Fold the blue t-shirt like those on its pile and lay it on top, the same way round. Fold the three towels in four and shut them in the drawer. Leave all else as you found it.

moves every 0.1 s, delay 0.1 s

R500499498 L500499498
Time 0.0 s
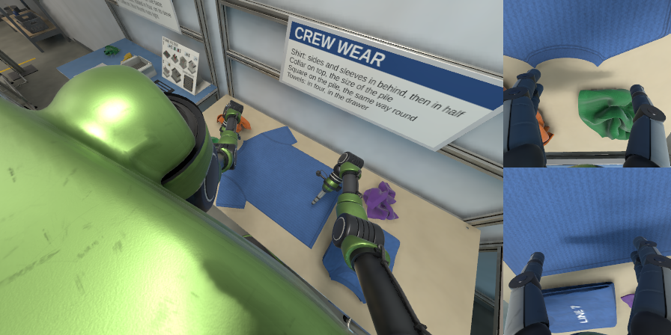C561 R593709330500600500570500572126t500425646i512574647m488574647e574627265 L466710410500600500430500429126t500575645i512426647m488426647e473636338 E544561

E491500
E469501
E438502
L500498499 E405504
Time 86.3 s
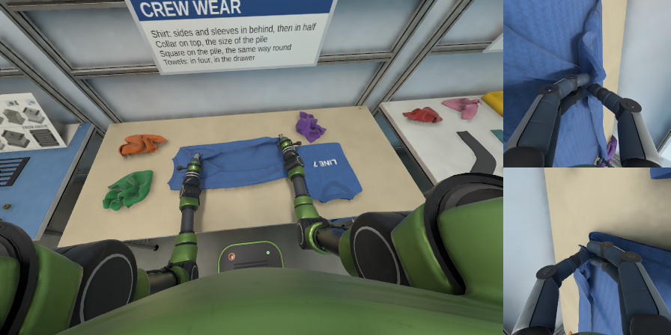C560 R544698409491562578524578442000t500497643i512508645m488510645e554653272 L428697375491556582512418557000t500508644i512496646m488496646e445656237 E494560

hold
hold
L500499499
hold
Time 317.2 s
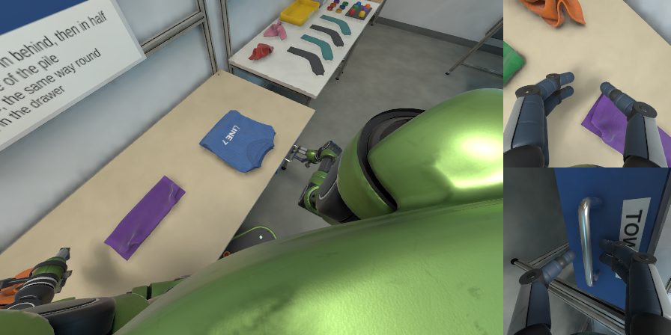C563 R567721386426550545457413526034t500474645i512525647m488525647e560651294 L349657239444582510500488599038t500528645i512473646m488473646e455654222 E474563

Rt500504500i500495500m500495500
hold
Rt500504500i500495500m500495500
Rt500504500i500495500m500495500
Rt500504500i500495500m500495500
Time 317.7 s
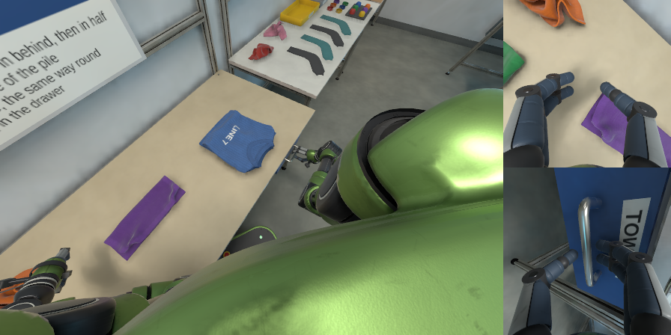C563 R567721386426550545457414526025t500478645i512520647m488520647e560651294 L349657239444582510500488599038t500528645i512473646m488473646e455654222 E474563

Rt500504500i500495500m500495500
Rt500504500i500495500m500495500
Rt500504500i500495500m500495500
Rt500504500i500495500m500495500
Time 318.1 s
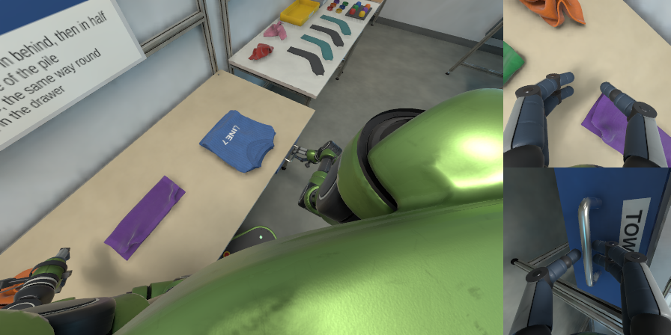C563 R567721386426550545457414526014t500483645i512515647m488515647e560651294 L349657239444582510500488599038t500528645i512473646m488473646e455654222 E474563

Rt500504500i500494500m500495500
Rt500504500i500494500m500495500
Rt500504500i500494500m500495500
Rt500504501i500495500m500495500
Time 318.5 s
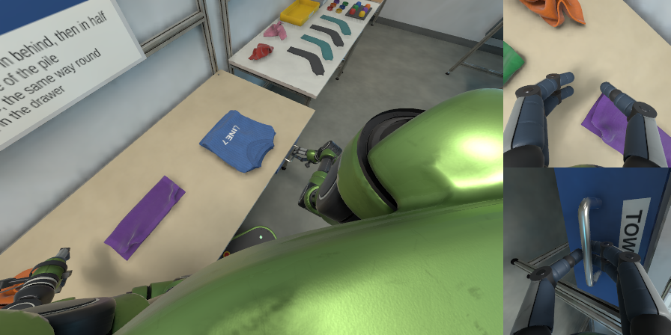C563 R567721386426550545457414526003t500488645i512508647m488509647e560651294 L349657239444582510500488599038t500528645i512473646m488473646e455654222 E474563

Rt500504500i500499499
Rt500505500
Rt500506497i500493497m500494497
Rt500518490i500482492m500484492
Rt500527481i500474486m500476486
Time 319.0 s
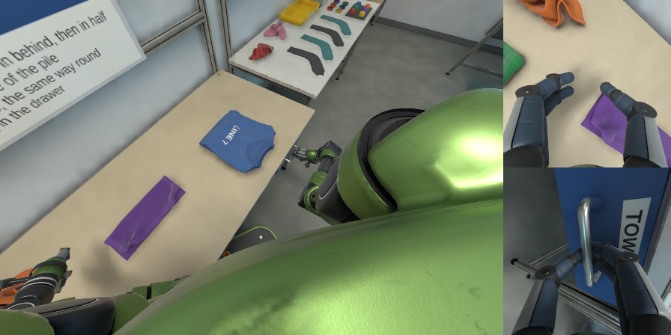C563 R567721386426550545457414526000t500492646i512507647m488506647e560651294 L349657239444582510500488599038t500528645i512473646m488473646e455654222 E474563

Rt500529479i500474485m500475485
hold
Rt500526483
R503496497t500525483
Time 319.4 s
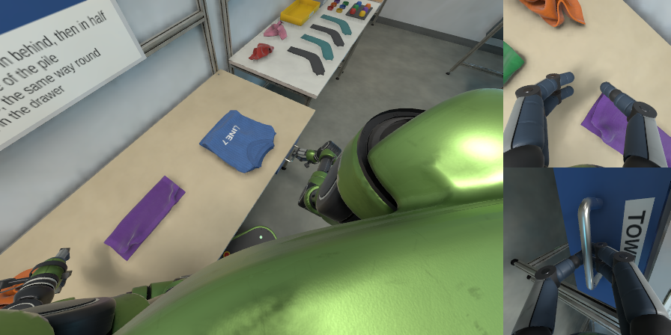C563 R566721386426550545457414526000t500497642i512500645m488500644e559650294 L349657239444582510500488599038t500528645i512473646m488473646e455654222 E474563

R504496497
R506496496
R508496495
R510496493
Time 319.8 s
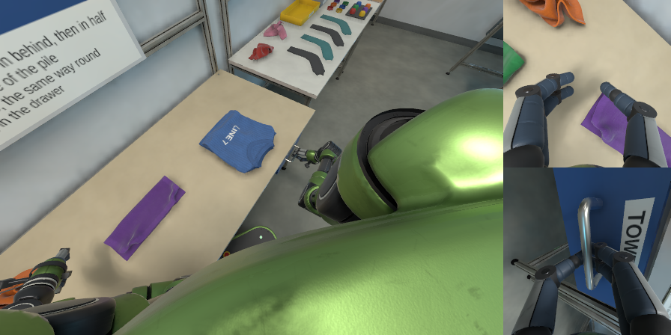C563 R567721385426550545457413526000t500497642i512500645m488500644e560650294 L349657239444582510500488599038t500528645i512473646m488473646e455654222 E474563

R513496491
R516496490
R518496488
R520496487
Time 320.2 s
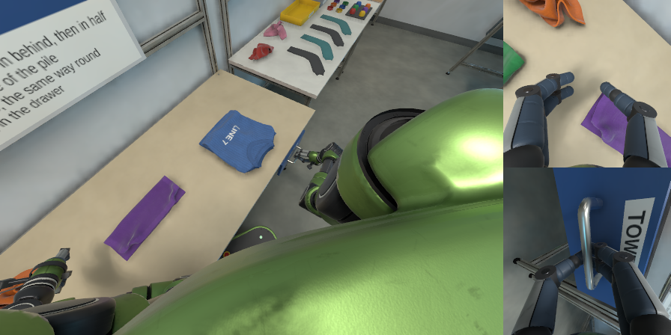C563 R570721383426550545457413526000t500497642i512500645m488500644e560651293 L349657239444582510500488599038t500528645i512473646m488473646e455654222 E474563

R521496486
R523496485
R525496485
R526496484
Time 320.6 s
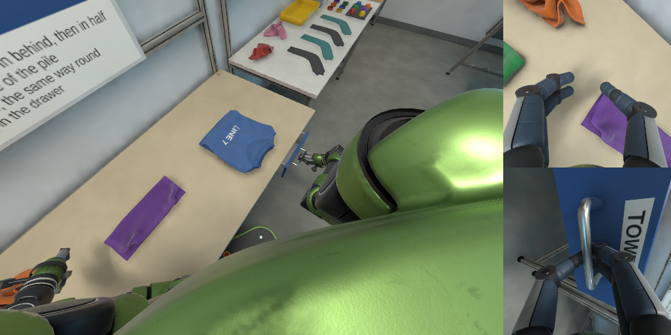C563 R576721379426550545457413526000t500497642i512500645m488500644e562651292 L349657239444582510500488599038t500528645i512473646m488473646e455654222 E474563

R527496483
R527496483
R528496483
R528496483
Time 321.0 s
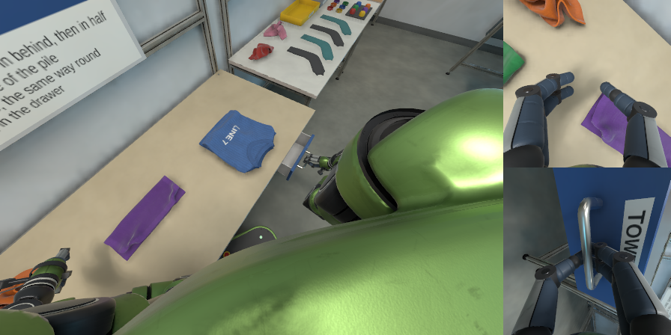C563 R584721374426550545458413526000t500497642i512500645m488500644e564650292 L349657239444582510500488599038t500528645i512473646m488473646e455654222 E474563

R527496483
R527496484
R526496485
R524496486
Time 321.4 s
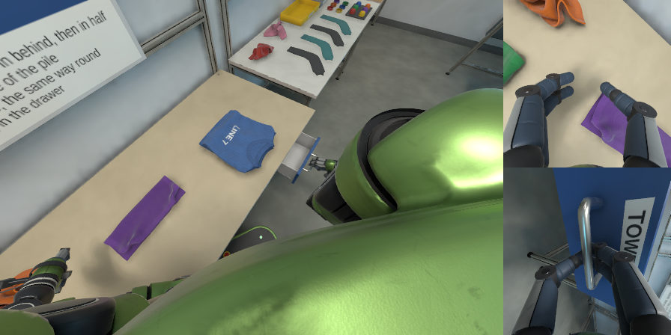C563 R592722369426550545458413526000t500497642i512500645m488500644e567650291 L349657239444582510500488599038t500528645i512473646m488473646e455654222 E474563

R523496487
R521496488
R520496489
R517496491
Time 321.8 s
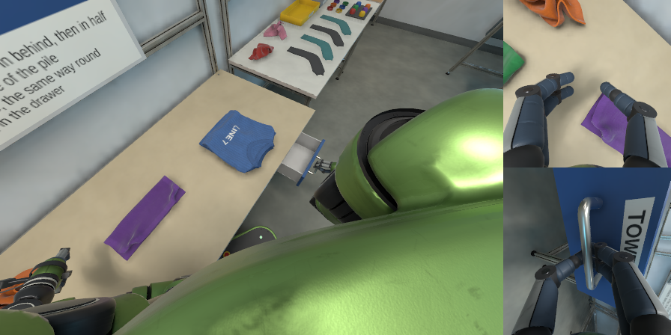C563 R598722366426550545458413526000t500497642i512500645m488500644e570649291 L349657239444582510500488599038t500528645i512473646m488473646e455654222 E474563

R515496492
R512496494
R510496495
hold
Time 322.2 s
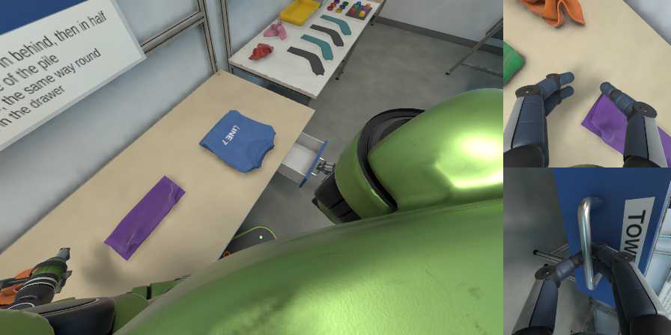C563 R601721363426550545458413526000t500497642i512500645m488500644e572648292 L349657239444582510500488599038t500528645i512473646m488473646e455654222 E474563

hold
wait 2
R505496499
R507496498
R509496496
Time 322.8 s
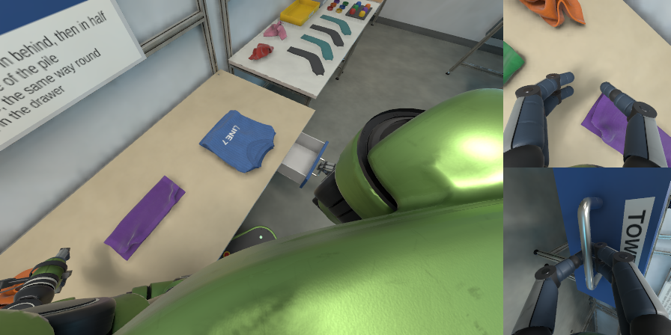C563 R602722363426550545458413526000t500497642i512500645m488500644e573648292 L349657239444582510500488599038t500528645i512473646m488473646e455654222 E474563

R510496495
R510496495
R510496495
R510496495
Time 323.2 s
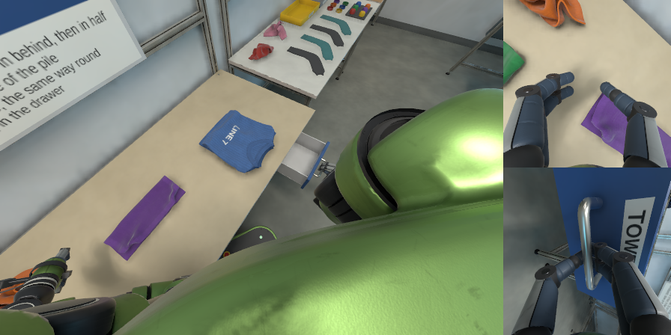C563 R603722362426550545458413526000t500497642i512500645m488500644e574648291 L349657239444582510500488599038t500528645i512473646m488473646e455654222 E474563

R510496495
R511496495
R511496495
R511496495
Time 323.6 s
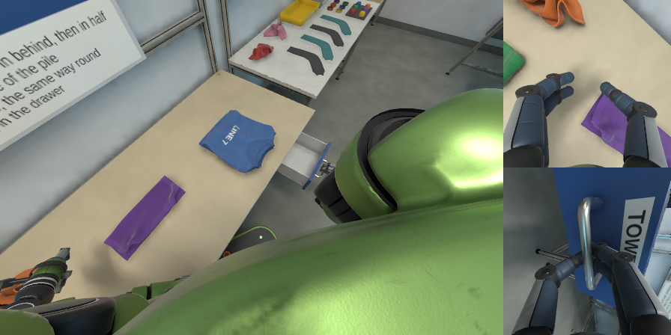C563 R606722360426550545458413526000t500497642i512500645m488500644e575647292 L349657239444582510500488599038t500528645i512473646m488473646e455654222 E474563

R510496495
R510496495
R510496495
R511496494
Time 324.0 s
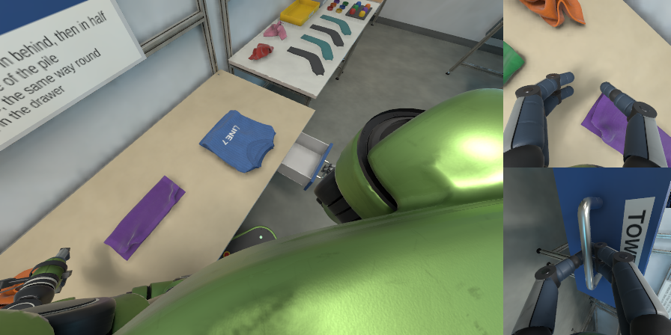C563 R608722359426550545458413526000t500497642i512500645m488500644e576647292 L349657239444582510500488599038t500528645i512473646m488473646e455654222 E474563

R511496494
R511496494
R510496495
R510496495
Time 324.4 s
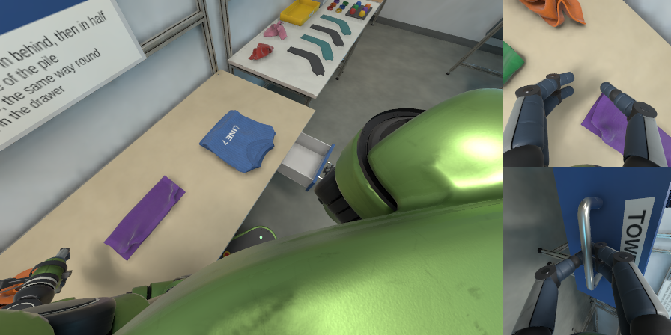C563 R610722358426550545458413526000t500497642i512500645m488500644e577646292 L349657239444582510500488599038t500528645i512473646m488473646e455654222 E474563

R510496495
R510496494
R511496494
R511496494
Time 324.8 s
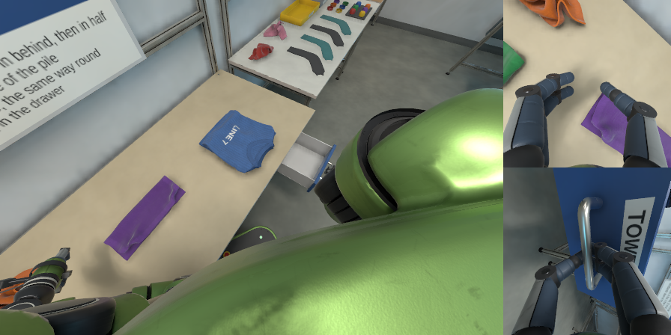C563 R612722356426550545458413526000t500497642i512500645m488500644e579646292 L349657239444582510500488599038t500528645i512473646m488473646e455654222 E474563

R510496494
R510496495
R510496495
R510496495
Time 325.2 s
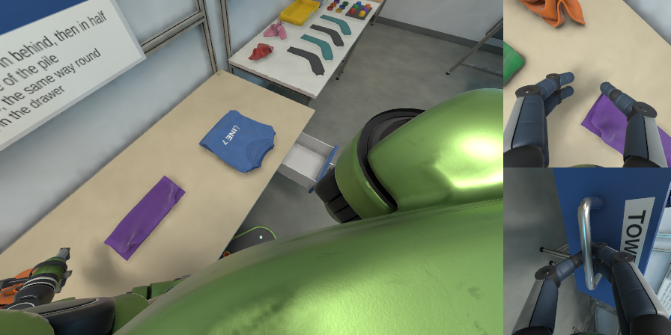C563 R614722355426550545458413526000t500497642i512500645m488500644e580645292 L349657239444582510500488599038t500528645i512473646m488473646e455654222 E474563

R510496494
R511496494
R511496494
R510496494
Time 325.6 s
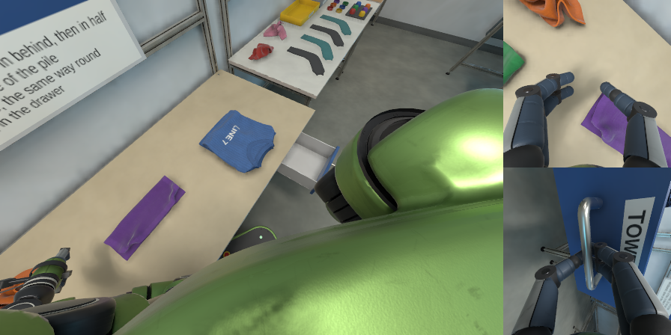C563 R616721354426550545458413526000t500497642i512500645m488500644e582645292 L349657239444582510500488599038t500528645i512473646m488473646e455654222 E474563

R510496495
R510496495
R510496494
R511496494
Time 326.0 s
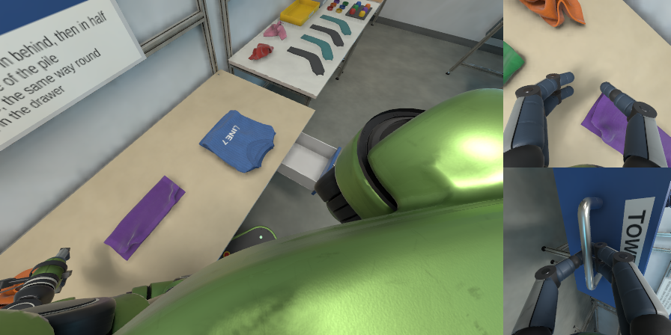C563 R618722352426550545458413526000t500497642i512500645m488500644e583644292 L349657239444582510500488599038t500528645i512473646m488473646e455654222 E474563

R511496494
R510496494
R510496494
R510496494
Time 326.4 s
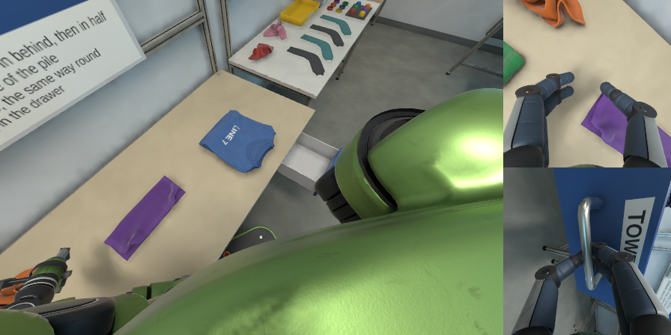C563 R620722351426550545458413526000t500497642i512500645m488500644e585643292 L348657239444582510500488599038t500528645i512473646m488473646e455654222 E474563

R510496494
R510496494
R510496494
R510496494
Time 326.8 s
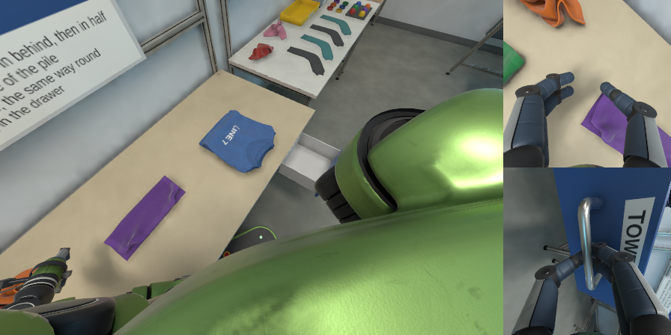C563 R622722349426550545458413526000t500497642i512500645m488500644e587642292 L348657239444582510500488599038t500528645i512473646m488473646e455654222 E474563

R511496494
R500499499500500500500i500478486
Rt500525482
hold
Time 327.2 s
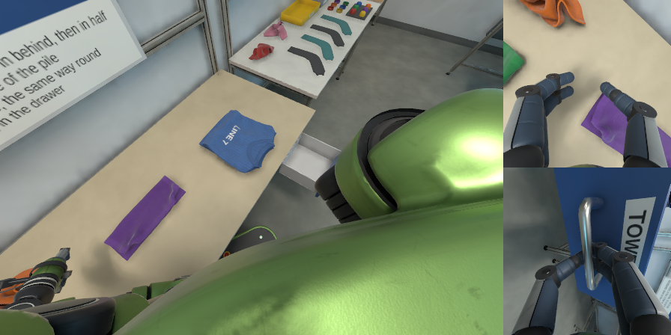C563 R623722349426550545458413526000t500497642i512500645m488500644e588642292 L349657239444582510500488599038t500528645i512473646m488473646e456654222 E474563

R501498498
Rt500524483
hold
R500499499
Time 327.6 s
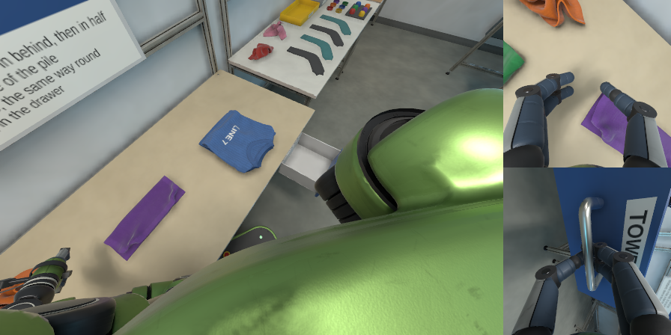C563 R622722350426550545458413526000t500498641i512500644m488500644e587642292 L348657239444582510500488599038t500528645i512473646m488473646e455654222 E474563

hold
Ri500479487
Rt500523484
hold
R500499499
hold
Rt500522484m500482488
Ri500481488
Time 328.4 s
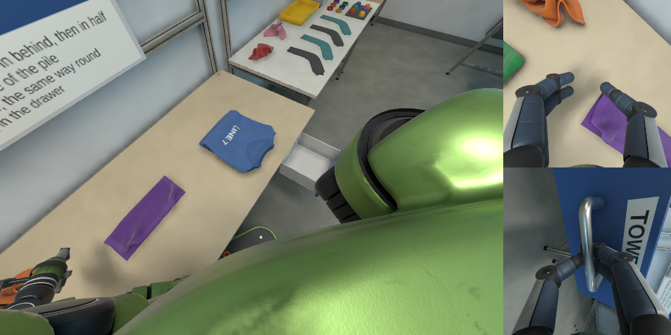C563 R621722350426550545458413526000t500499641i512499644m488499643e587642292 L348657239444582510500488599038t500528645i512473646m488473646e455654222 E474563

Rt500511493i500492495m500493495
R501497498t500496501i500505501m500505501
R502496497501500499500t500484504i500515503m500514504
Rt500476504i500522503m500522504
Rt500470503i500527502m500528502
Ri500523501m500523501
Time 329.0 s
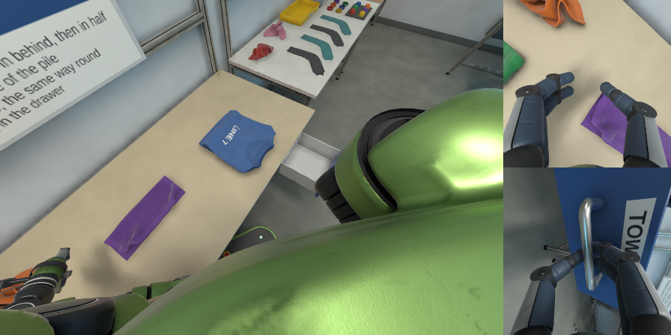C563 R622722350426550545457413526008t500486644i512511646m488511647e587642292 L348657239444582510500488599038t500528645i512473646m488473646e455654222 E474563

Rt500489500i500514500m500514500
hold
Rm500503500
Rt500500501
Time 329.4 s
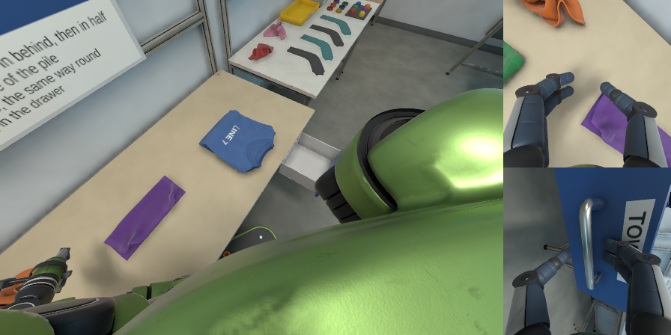C563 R622722349426550545457413526048t500466645i512532647m488531647e586642292 L348657239444582510500488599038t500528645i512473646m488473646e455655222 E474563

R500498500m500503499
R501497499t500501500i500501499
R504496497i500500499m500502499
R508494494t500501500
R510492493m500499500
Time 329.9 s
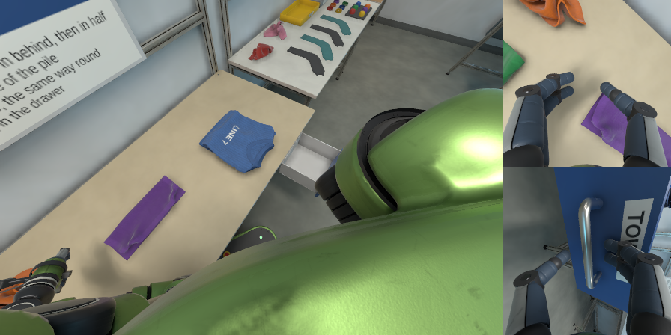C563 R623721349426550545457413526049t500467645i512532646m488533646e587642292 L348657239444582510500488599038t500528645i512473646m488473646e455655222 E474563

R508494494
Ri500500501m500499501
hold
hold
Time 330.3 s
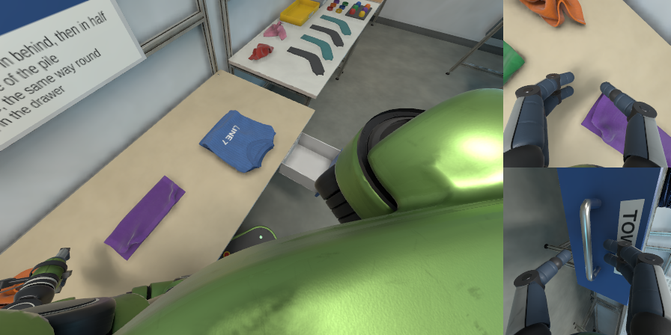C563 R625719348426550546457413526048t500467645i512532646m488532646e588641291 L348657239444582510500488599038t500528645i512473646m488473646e455655222 E474563

hold
R503495497
R507491494
R514483491
R517476489500501500500
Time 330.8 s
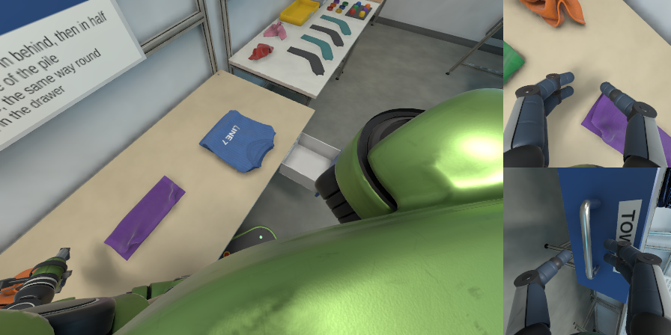C563 R626718347426550545457413526048t500467646i512532647m488532647e589641291 L348657239444582510500488599038t500528645i512473646m488473646e455654222 E474563

R512462494502504498500
R503450500503507496500
R493441508505510494500
R486437515506511493500
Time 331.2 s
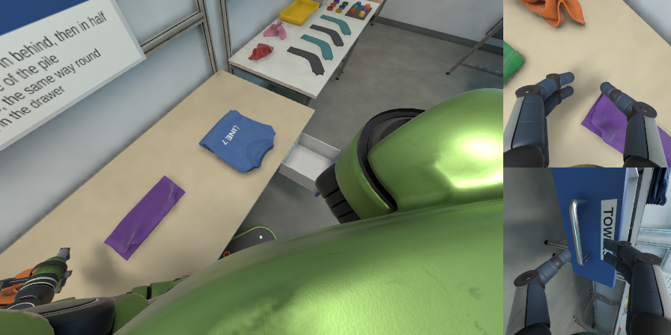C563 R631708345429551549456414526048t500467646i512532647m488532647e586643288 L348657239444582510500488599038t500528645i512473646m488473646e455655222 E474563

R480437522506512493500
R477439526506512493500
R471443528507513493500
R465448529507514494500
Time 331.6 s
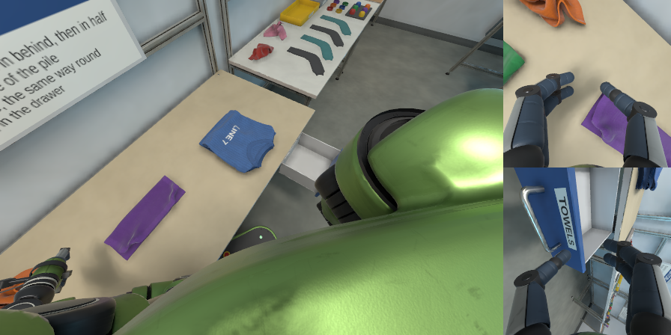C563 R627690350439553559453416527048t500467646i512532647m488532647e574649284 L349657239444582510500488599038t500528645i512473646m488473646e455655222 E474563

R456457530505512498500
R448465529503510503500
R442474527501509507500
R439480524499507508500
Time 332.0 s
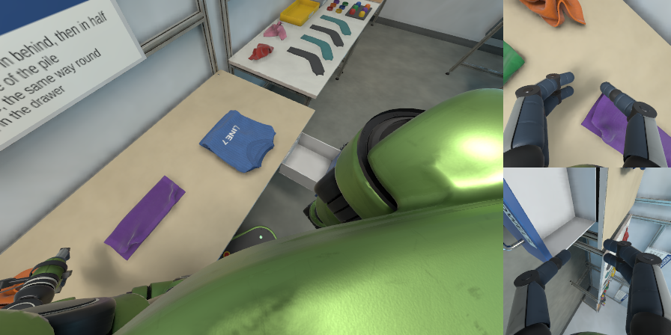C563 R614673362453553571453417530048t500467646i512532647m488532647e563653281 L349657239444582510500488599038t500528645i512473646m488473646e455655222 E474563

R437484521499506508500
R435486519499506508500
R434489517499506508500
R434490516499505508500
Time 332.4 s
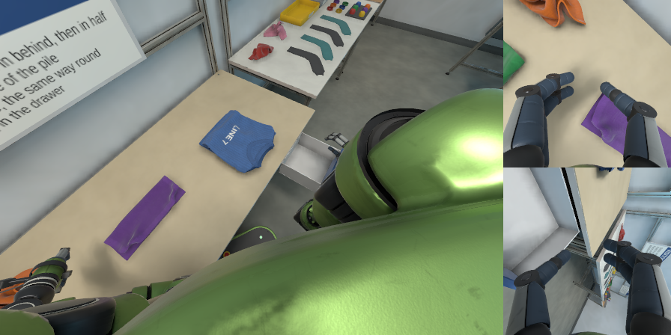C563 R593667370455550574462414535048t500467646i512532647m488532647e554654278 L349657239444582510500488599038t500528645i512473646m488473646e455654222 E474563

R434491515499505508500
R434491514499505508500
R433492512499505507500
R433492510499505507500
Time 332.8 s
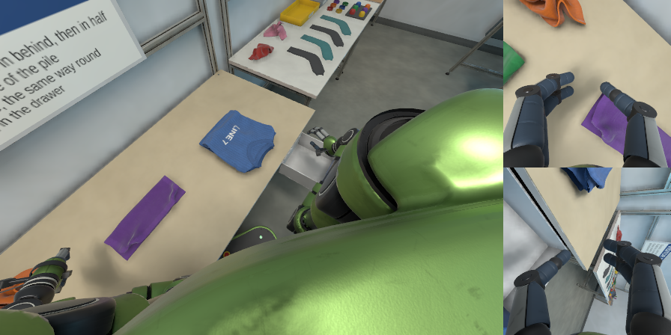C563 R571664375456547576472412539048t500467646i512532647m488532647e547655273 L349657239444582510500488599038t500528645i512473646m488473646e455654222 E474563

R432492508499505508500
R432492506499505509500
R432491503496506510500
R433491499492505512500
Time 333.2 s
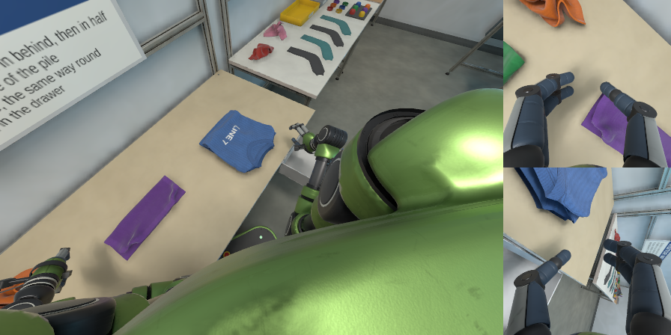C563 R549662379457545578482411542048t500467646i512532647m488532647e545655267 L349657239444582510500488599038t500528645i512473646m488473646e455654222 E474563

R433491493488505513500
R434491489486504514500
R435492483486504514500
R439492480487503513500
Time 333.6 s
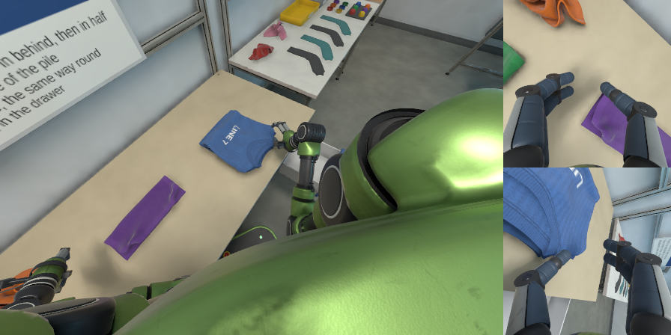C563 R526659377456548576497415552048t500467646i512532647m488532647e545655267 L349657239444582510500488599038t500528645i512473646m488473646e455655222 E474563

R457494484490502509500
R477497490
hold
hold
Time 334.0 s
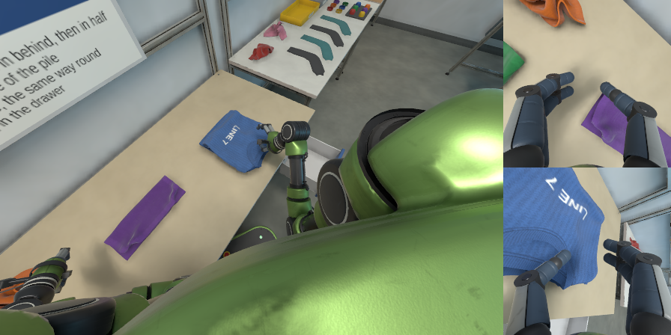C563 R511657372453552571508422562048t500467646i512532647m488532647e546655268 L349657239444582510500488599038t500528645i512473646m488473646e456655223 E474563

R500499499500500501500
hold
hold
hold
R481498491496501504500
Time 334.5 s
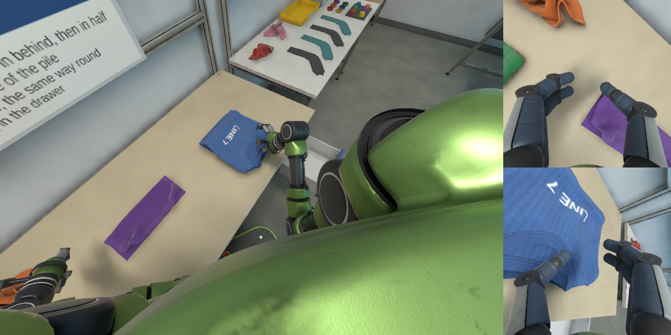C563 R510657372452552571509422562048t500467646i512532647m488532647e546655268 L349657239444582510500488599038t500528645i512473646m488473646e456655222 E474563

R461497483492502508500
R445496475488503511500
R440496472486504513500
R438496471485504512500
